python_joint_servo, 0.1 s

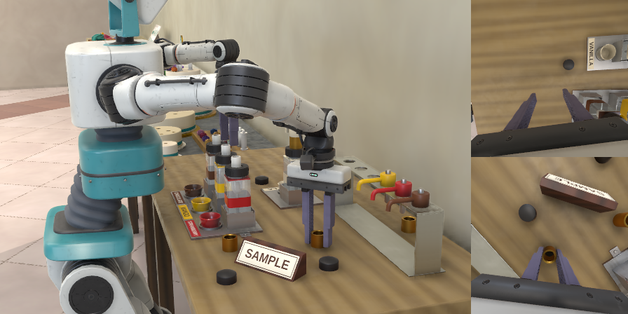R joints 105 57 -122 106 -87 69 2, 436 -305 838, 0 0 -100, -70 72 0, 33. L joints 91 64 -84 124 94 -96 -112, 370 260 943, 1 0 -100, 12 -99 0, 69. Torso joints 341. Base. Camera -25 -1520 1364, 22 94 -25, 97 -23 -3
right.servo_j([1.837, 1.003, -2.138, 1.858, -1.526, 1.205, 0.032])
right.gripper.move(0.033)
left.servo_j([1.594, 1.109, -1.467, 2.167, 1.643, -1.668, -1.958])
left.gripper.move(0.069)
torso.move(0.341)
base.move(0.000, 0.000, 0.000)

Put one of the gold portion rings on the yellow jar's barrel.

right.servo_j([1.885, 0.984, -2.100, 1.891, -1.487, 1.266, 0.074])
right.gripper.move(0.023)
